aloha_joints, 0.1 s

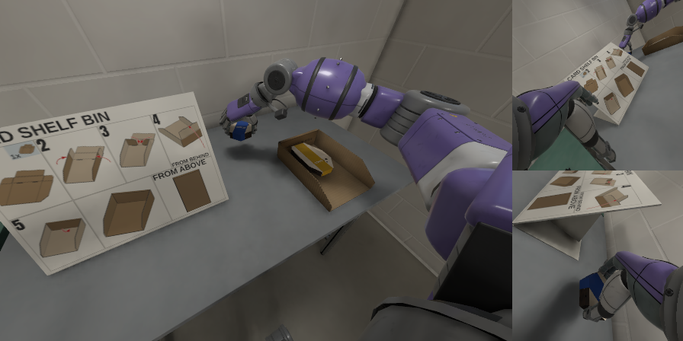R joints 98 63 -65 95 84 -53 -37, 600 -279 970, 34 -18 -92, 51 86 2, 66, tips 16 6 125, 21 87 126, 4 87 125, -13 87 121. L joints 88 110 -66 116 146 -42 -63, 400 359 1033, 24 -24 -94, -67 66 -34, 96, tips 15 10 123, 21 -102 125, 4 -104 125, -13 -104 121. Torso joints 407. Base. Head -34 46. Camera 161 -45 1289, 58 -39 -72, -56 -83 0
[1.532, 1.915, -1.153, 2.021, 2.551, -0.735, -1.100, 1.00, 0.015, 0.010, 0.123, 0.021, -0.102, 0.125, 0.004, -0.104, 0.125, -0.013, -0.104, 0.121, 1.703, 1.098, -1.140, 1.661, 1.468, -0.933, -0.654, 0.69, 0.016, 0.006, 0.125, 0.021, 0.087, 0.126, 0.004, 0.087, 0.125, -0.013, 0.087, 0.121, 0.407, 0.000, 0.000, 0.000, -0.594, 0.801]

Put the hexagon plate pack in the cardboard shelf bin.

[1.531, 1.915, -1.152, 2.021, 2.549, -0.735, -1.099, 1.00, 0.015, 0.011, 0.124, 0.021, -0.104, 0.125, 0.004, -0.104, 0.125, -0.013, -0.105, 0.121, 1.655, 1.269, -1.096, 1.798, 1.590, -0.938, -0.747, 0.54, 0.017, 0.039, 0.120, 0.021, 0.068, 0.124, 0.004, 0.077, 0.124, -0.012, 0.081, 0.121, 0.407, 0.000, 0.000, 0.000, -0.593, 0.801]
